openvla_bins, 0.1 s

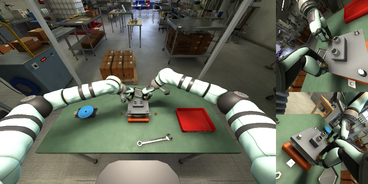R 54 46 614, 1 69 73, -100 3 -2, 4, tips 12 28 104, 13 52 105, 6 37 54. L -50 45 613, -1 69 72, -68 52 -51, 4, tips 12 -27 104, 14 -52 105, 6 -37 54. Base. Head 0 42. Camera 599, 0 -69 -73

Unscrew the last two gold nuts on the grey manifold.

128 128 129 128 99 99 0 128 128 128 128 128 128 128 128 128 128 128 128 129 101 100 0 128 128 128 128 128 128 128 128 128 128 128 128 128 128
